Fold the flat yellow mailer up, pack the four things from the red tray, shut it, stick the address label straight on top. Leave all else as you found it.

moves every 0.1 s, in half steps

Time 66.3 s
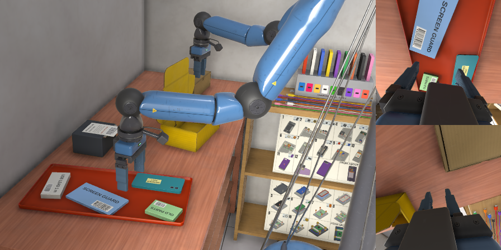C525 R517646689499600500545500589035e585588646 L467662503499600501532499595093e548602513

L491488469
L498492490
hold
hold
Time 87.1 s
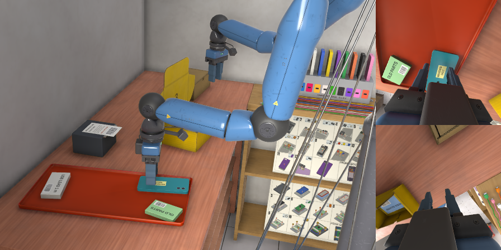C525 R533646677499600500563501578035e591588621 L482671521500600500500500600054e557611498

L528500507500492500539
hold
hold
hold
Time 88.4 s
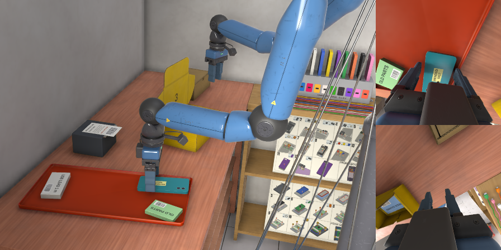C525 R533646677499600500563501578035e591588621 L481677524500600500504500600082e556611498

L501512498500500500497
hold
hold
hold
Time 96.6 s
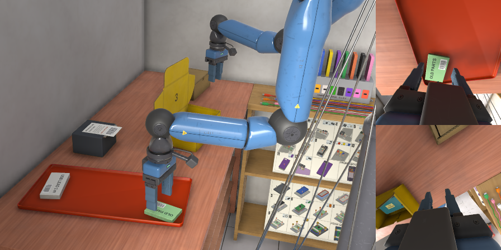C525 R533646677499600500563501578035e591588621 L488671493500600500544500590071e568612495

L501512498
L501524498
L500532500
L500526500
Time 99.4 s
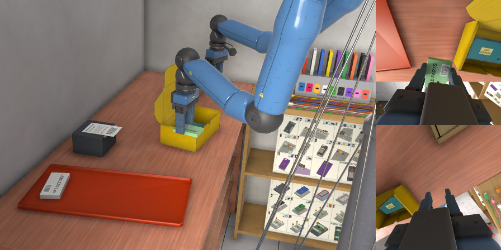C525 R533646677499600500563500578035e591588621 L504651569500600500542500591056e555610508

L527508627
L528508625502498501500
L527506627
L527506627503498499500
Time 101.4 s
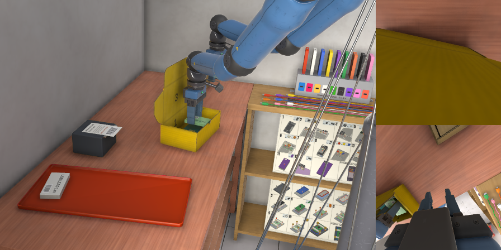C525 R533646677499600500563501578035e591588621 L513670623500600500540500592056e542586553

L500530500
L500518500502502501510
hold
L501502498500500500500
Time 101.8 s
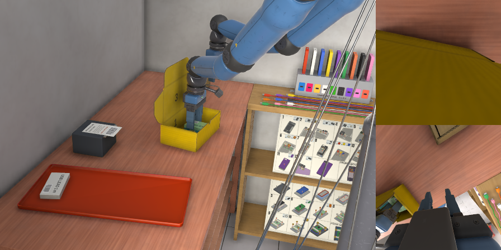C525 R533646677499600500563501578035e591588621 L513673623500600501541500591066e541584555

hold
L500494500
L500474500
L501452498
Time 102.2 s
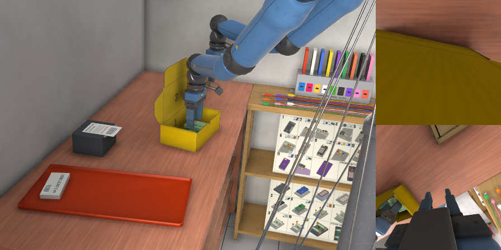C525 R533646677499600500563501578035e591588621 L513670623500600500541500591066e542586553

L500428496
L497416488
L488424456
L477440420
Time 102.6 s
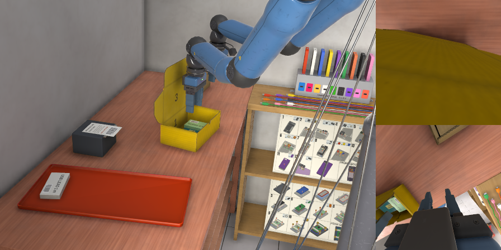C525 R533646677499600500563501578035e591588621 L511653617500600501541499591066e544593545

L470466394
L465488380
L463498375500504500500
L462498377500508500500
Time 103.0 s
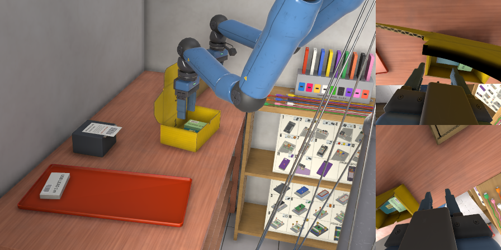C525 R533646677499600500563501578035e591588621 L503650591500600502542498591066e547603527

L452498385499516502500
L436500395501524503500
L416502408503528504500
L402502419503532504497
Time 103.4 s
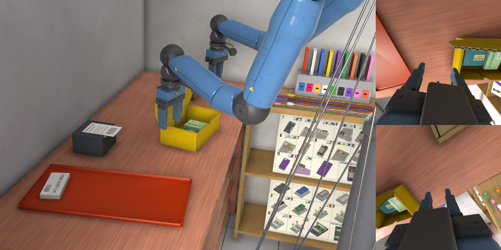C525 R533646677499600500563501578035e591588621 L488650569499600504558497581066e547607514

L395502424503536504500
L391500427505538504500
L393500428505538504500
L393500428505540504500
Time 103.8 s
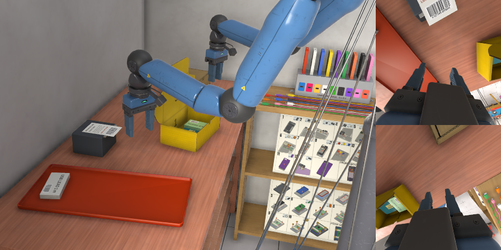C525 R533646677499600500563501578035e591588621 L465650553498600508579496561063e538605512

L393500428505540504500
R500498500 L393500428505540507500
R500490500 L395500428505540507500
R500480500 L395500428505538504500
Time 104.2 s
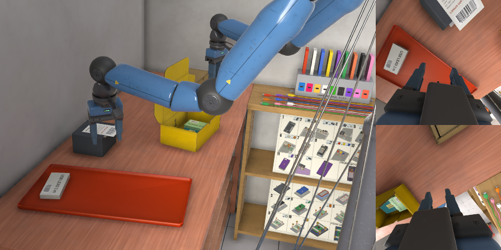C525 R533645677499600500563501578035e591588621 L442650537498599513594497534063e522599508

R500462500 L395500428505536504500
R501446498 L397498429505532504500
R501446498 L411494436503526504500
R500454500 L425488448503520504500
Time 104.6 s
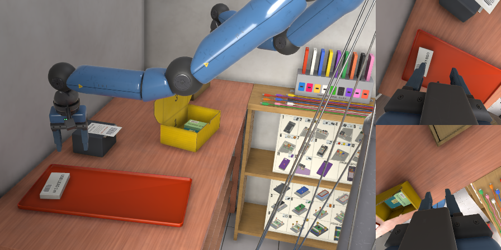C525 R533634677499600500563500578035e591588622 L421650523500599517599498512063e502584504

R502460501 L434480457501516503500
R502466501 L450446466501514503500
R502474501 L467412477501510503500
R502486501 L484410488
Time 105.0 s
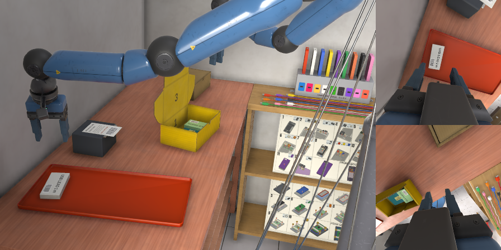C525 R533627677499600500563500578035e590586622 L411636516500598518600500502063e491571500

L495424496
R501500498 L503456499
L502484501
hold
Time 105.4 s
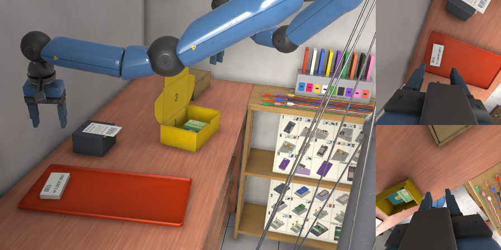C525 R533627677499600500563501578035e590586623 L411628516500598518600500503063e491571500

hold
L500500500500502500500
hold
L500498500500500500500
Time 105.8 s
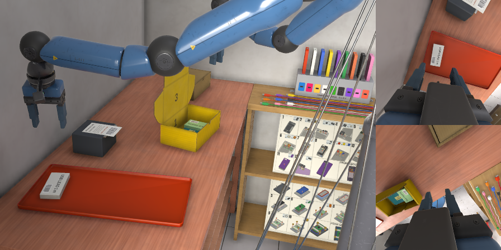C525 R533627677499600500563501578035e590586623 L411628516500598518600500502063e491571500

hold
hold
hold
R500502500 L503502499
R500510500e500512500 L503510499e502514501
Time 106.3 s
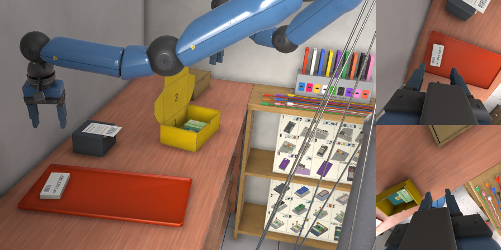C525 R533628677499600500563501578035e590586623 L411628516500598518600500502063e491571500

R502522501e500526500 L500522500e500526500
R502534501e500538500 L500534500e500536500
R500544500e500542500 L500544500e500540500
R498552499e501544498 L500554500e500542500
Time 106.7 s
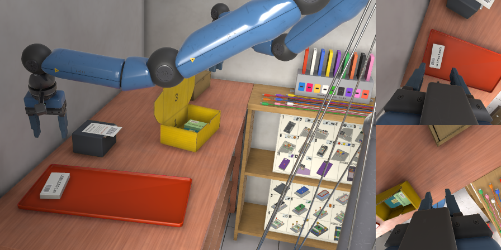C525 R533637677499600500563501578035e590594623 L411637516500598518600500502063e491578500

R500550500e501544498 L500552500e500542500
R500542500e500542500 L500542500e500542500
R500538500e500542500 L500538500e500542500
R501542498e500542500 L501540498e500542500
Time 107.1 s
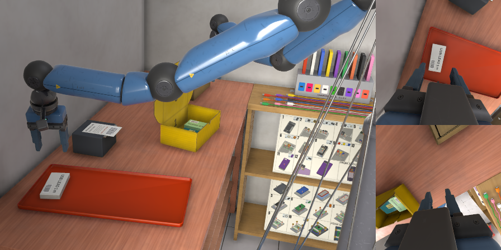C525 R533646677499600500563501578035e590603622 L411646516500598518600500502063e491587500

R500540500e500542500 L500538500e500542500
R500542500e500542500 L500542500e500542500
R500540500e500542500 L500542500e500542500
R502542501e500542500 L500542500e500542500
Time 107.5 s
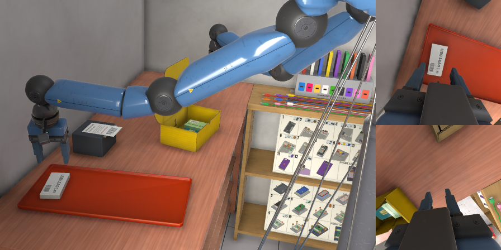C525 R533656677499600500563501578035e590613622 L411657516500598518600500502063e491597500

R502540501e500542500 L500540500e500542500
R501540498e500542500 L501540498e500542500
R501540498e500542500 L503538499e500542500
R500536500e500540500 L502536501e500542500
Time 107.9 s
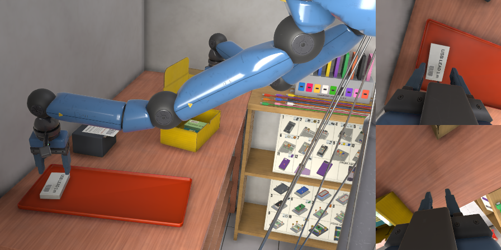C525 R533665677499600500563501578035e590622622 L411666516500598518600500502063e491606500

R500528500e499538502 L500528500e500540500
R500518500e499528502 L500518500e500530500
hold
hold
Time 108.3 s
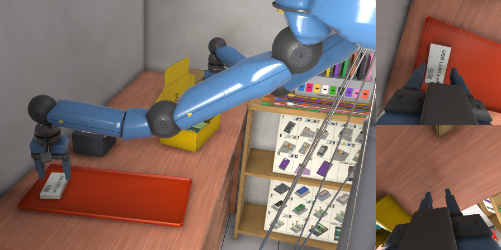C525 R533669677499600500563501578035e590628623 L411669516500598518600500502063e491612500

hold
hold
hold
L499510497500500500504
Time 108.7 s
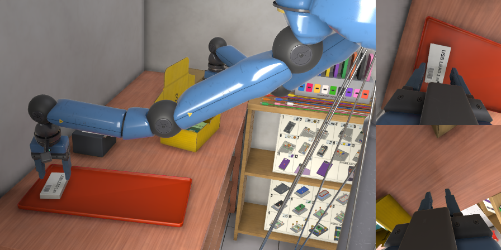C525 R533669677499600500563501578035e590628623 L411669516500598518600500502063e491612500

L498520495500502500500
L498528495
L499534497
L498528499
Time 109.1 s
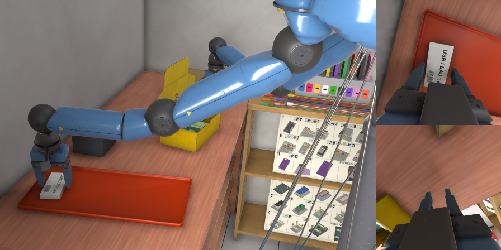C525 R533669677499600500563501578035e590628623 L411676515500598518600500501067e490611500

L498516499
L500506500
hold
L500500500500500500497
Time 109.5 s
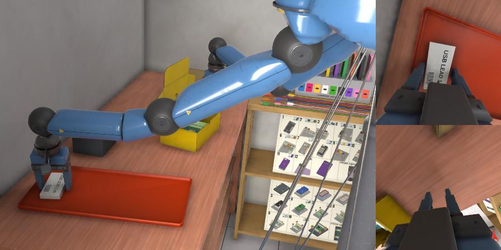C525 R533669677499600500563501578035e590628623 L411678515500598518600500501067e490611500

L500500500500500500496
hold
hold
L500498500500500500497
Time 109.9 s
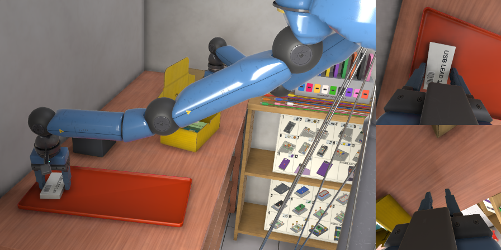C525 R533669677499600500563501578035e590628623 L411678515500598518600500501060e490610500

hold
L500500500500500500497
hold
L503500499500500500497
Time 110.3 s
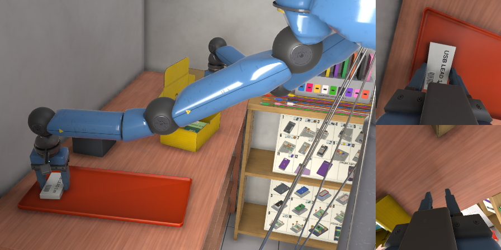C525 R533669677499600500563501578035e590628623 L410678515500598518600500501055e490610500

hold
L500498500
hold
hold
L500500500500500500497
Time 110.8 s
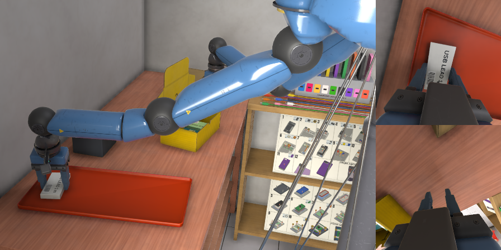C525 R533669677499600500563501578035e590628623 L411678515500598518600500501055e490610500

L501500498500500500496
L501498498500500500509
hold
L500500500500500500497
L500500500500500500496
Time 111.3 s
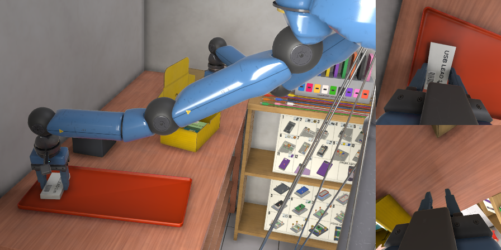C525 R533669677499600500563501578035e590628623 L410678515500598518600500501054e490610500

L502498501500500500509
hold
hold
L500498500500500500497
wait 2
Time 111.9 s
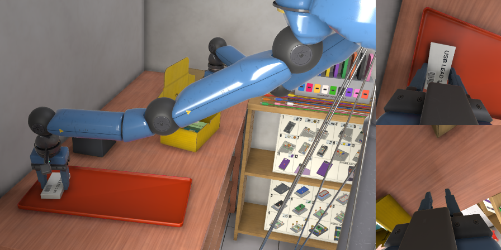C525 R533669677499600500563501578035e590628623 L411677515500598518600500501053e490610500

L500500500500500500509
hold
L501500498500500500497
L501500498500500500496
L500500500500500500509
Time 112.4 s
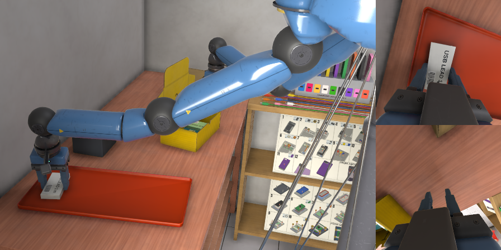C525 R533669677499600500563501578035e590628623 L411678515500598518600500501053e490610500

R500496500 L500496500
R500488500e500488500 L500488500e502492501
R500476500e500476500 L502476501e502478501
R502464501e500464500 L500462500e502466501
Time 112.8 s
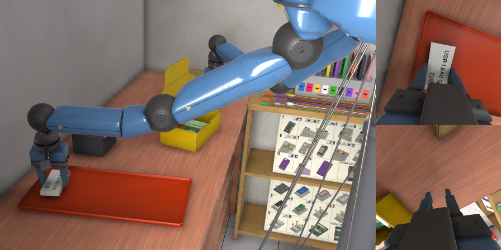C525 R533665677499600500563501578035e590625623 L410674515500598518600500501052e490608500

R503454499e500460500 L501454498e502464501
R501450498e499460502 L501450498e502464501
R500456500e500460500 L502456501e502464501
R500462500e500460500 L500462500e502462501
